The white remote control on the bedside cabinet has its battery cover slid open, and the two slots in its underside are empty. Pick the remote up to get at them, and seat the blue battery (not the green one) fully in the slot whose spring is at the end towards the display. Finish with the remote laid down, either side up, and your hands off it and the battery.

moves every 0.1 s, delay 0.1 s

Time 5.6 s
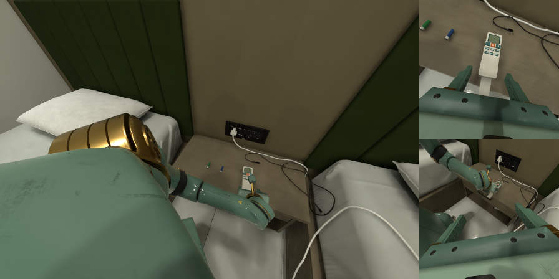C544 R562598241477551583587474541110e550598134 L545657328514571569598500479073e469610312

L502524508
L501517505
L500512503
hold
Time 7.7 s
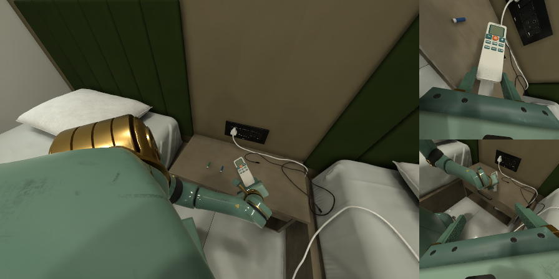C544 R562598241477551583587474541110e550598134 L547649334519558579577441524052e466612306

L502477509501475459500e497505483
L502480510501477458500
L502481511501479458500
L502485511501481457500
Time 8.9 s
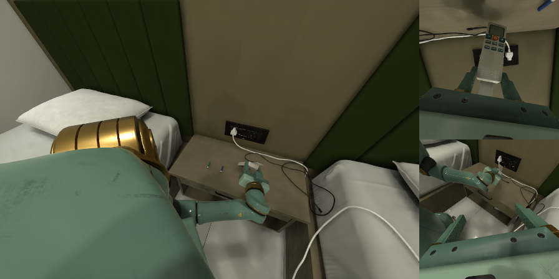C544 R563598241477551583587474541110e550598134 L550634347521523595407475527052e466616289

L501501503498495481500
L500499501499497490500
hold
L499499500
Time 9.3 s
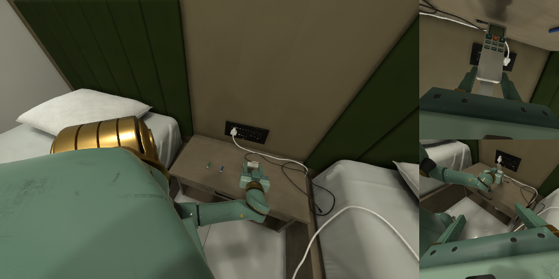C544 R562598241477551583587474541110e550598134 L550635348521521596402500521052e467616286

hold
hold
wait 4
L499504500500500500505
L499509499
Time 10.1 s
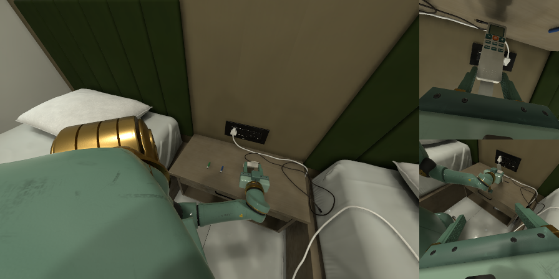C544 R562598241477551583587474541110e550598134 L550635348521521596402500521052e467616286

L498514493499500500500
L497517487497500501500
L496518483492501502500
L496519482485500503500
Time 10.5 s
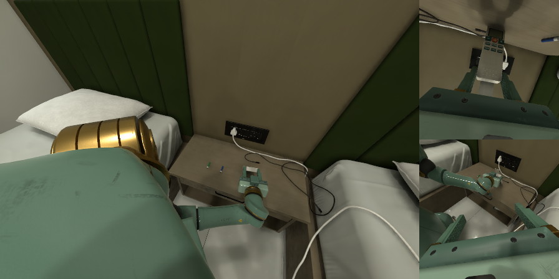C544 R562598241477551583587474541110e550598134 L549641344521524595402500521052e467616284

L496518484482500504500
L497517486481500504500
L497516488481500504500e502499492
L497516488481500504500e504499493
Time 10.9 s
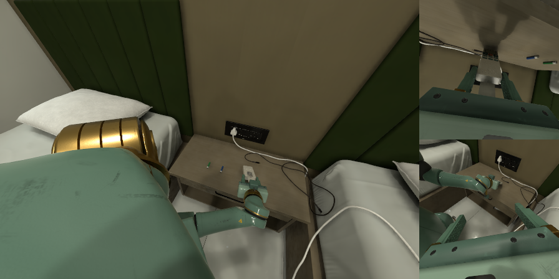C544 R562598241477551583587474541110e550598134 L548649338519548586402500522052e466616278

L497516489480500504500e506500493
L498517490480500504500
L498516492481500505500
L498516492481500504500
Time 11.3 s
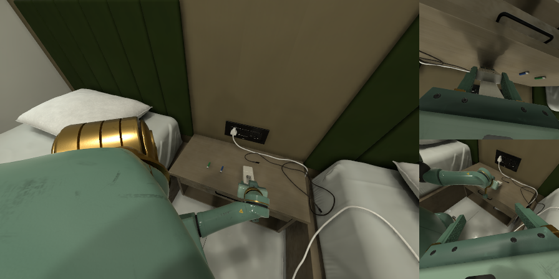C544 R562598241477551583588474541110e550598134 L546656333516571569402500522052e468616276

L498517493481500504500
L499518493481500505500
L499517495483499504500
L499516495484500503500
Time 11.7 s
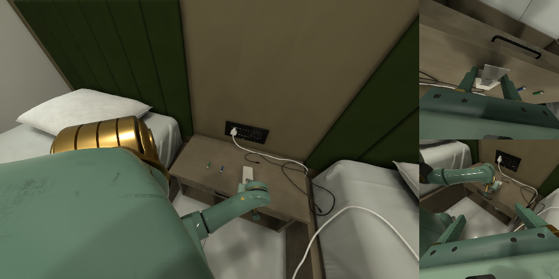C544 R562598241477551583587474541110e550598134 L546663331511587548402500522052e474615274

L499512496488500503500
L499508498492500502500
L499504499
hold
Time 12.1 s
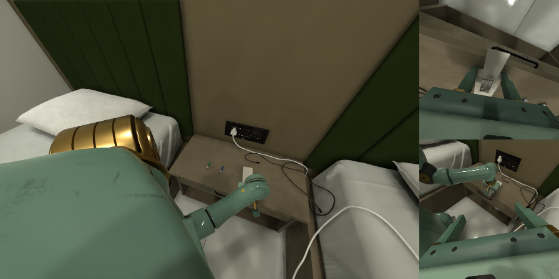C544 R562598241477551583587474541110e550598134 L546668329508594534402500522052e479615275

hold
L500500500500500500523
hold
hold
hold
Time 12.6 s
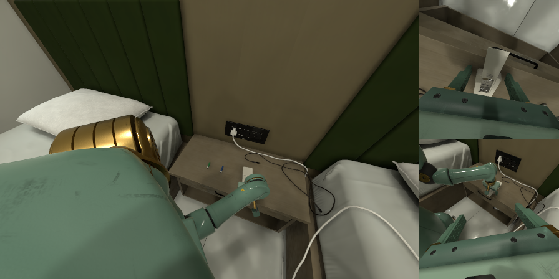C544 R562598241477551583587474541110e550598134 L546668329508594534402500522075e479615275

hold
L499496500
L499490501e500500501
L499483501500504502500
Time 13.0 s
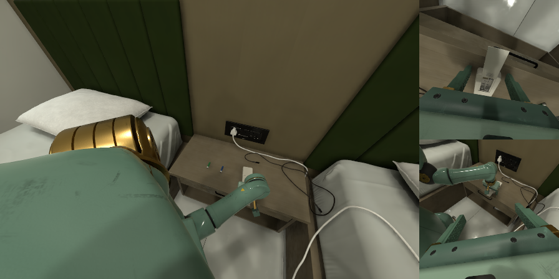C544 R562598241477551583587474541110e550598134 L545667329508594533402500522075e479615275

L498478503501511504500
L495478505502523508500
L492480507504534512500
L490484510504540514500e482503527
